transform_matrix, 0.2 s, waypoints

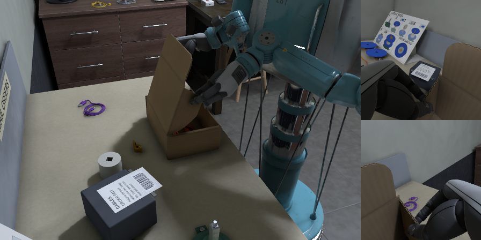R 435 -158 167, 77 17 -61, 22 -98 0, 0, tips 17 37 124, 16 53 125, 6 45 63. L 488 33 168, 59 -53 -60, -67 -74 -1, 0, tips 17 -41 124, 16 -57 125, 6 -45 63. Base. Camera 913 575 577, -47 -67 -57, -82 57 1
right matrix: 0.600 0.215 0.771 0.435 0.135 -0.977 0.168 -0.158 0.789 0.003 -0.615 0.167; gripper: 0.000; thumb: 0.017 0.037 0.124; index: 0.016 0.053 0.125; middle: 0.006 0.045 0.063
left matrix: 0.440 -0.675 0.593 0.488 -0.413 -0.738 -0.533 0.033 0.797 -0.011 -0.603 0.168; gripper: 0.000; thumb: 0.017 -0.041 0.124; index: 0.016 -0.057 0.125; middle: 0.006 -0.045 0.063
base: 0.000 0.000 0.000

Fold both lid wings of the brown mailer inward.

right matrix: 0.494 0.222 0.840 0.411 0.114 -0.975 0.190 -0.151 0.862 0.002 -0.507 0.134; gripper: 0.001; thumb: 0.016 0.045 0.122; index: 0.018 0.045 0.123
left matrix: 0.359 -0.679 0.640 0.463 -0.337 -0.734 -0.590 0.037 0.870 -0.003 -0.492 0.134; thumb: 0.016 -0.048 0.122; index: 0.017 -0.047 0.122; middle: 0.006 -0.045 0.062
